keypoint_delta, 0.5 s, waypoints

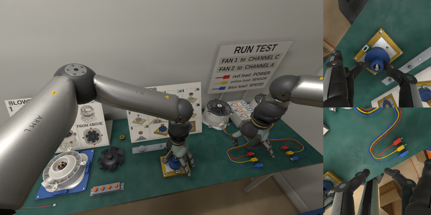R 361 523 319, 1 100 -1, 94 -1 -34, 34, tips 0 -27 145, 23 102 129, 0 25 147, -23 102 129. L 64 589 292, 2 100 -2, -77 3 64, 22, tips 0 21 144, 23 -87 141, 0 -19 146, -23 -78 145. Base. Camera 655, 0 68 74, 100 0 0

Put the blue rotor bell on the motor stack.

R500500500495500501504500498t500499500i500500500m500500500r500500500 L501504500496501503503500497t500502501i500501500m500498500r500500500 B500500500
